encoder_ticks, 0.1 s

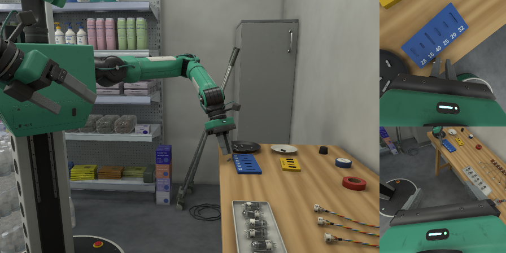R joints 65 32 -38 97 -74 88 -55, 589 -84 291, -8 79 -61, 92 30 27, 110. L joints 15 93 -32 119 -109 53 32, 492 496 41, 40 -2 -92, -4 -100 0, 14. Torso joints 562. Camera 1199 -286 381, -74 63 -23, 65 76 0
2792,2416,1621,3152,1202,3048,1418,110,2220,3108,1686,3402,813,2650,2415,14,562

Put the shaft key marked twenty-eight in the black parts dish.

2792,2415,1621,3152,1202,3048,1418,110,2217,3117,1682,3382,881,2617,2265,14,562
